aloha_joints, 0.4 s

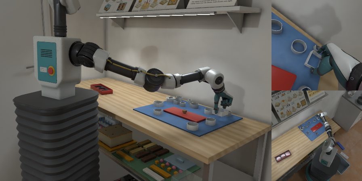R joints 46 56 42 49 -64 -20, 469 -731 58, 0 0 -100, 94 -34 0, 39, tips 15 10 124, 16 84 126, 7 44 68, -10 40 61, -21 40 55. Torso joints 324. Base. Camera -915 -1019 500, 83 50 -25, 52 -85 1
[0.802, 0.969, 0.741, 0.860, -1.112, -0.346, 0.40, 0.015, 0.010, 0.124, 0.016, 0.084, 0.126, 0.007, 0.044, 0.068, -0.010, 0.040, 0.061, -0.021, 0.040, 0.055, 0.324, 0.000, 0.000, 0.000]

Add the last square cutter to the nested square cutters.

[0.634, 0.968, 1.094, 0.936, -1.215, -0.227, 0.25, 0.016, 0.016, 0.124, 0.016, 0.079, 0.126, 0.007, 0.044, 0.066, -0.011, 0.041, 0.060, -0.021, 0.040, 0.055, 0.324, 0.000, 0.000, 0.000]
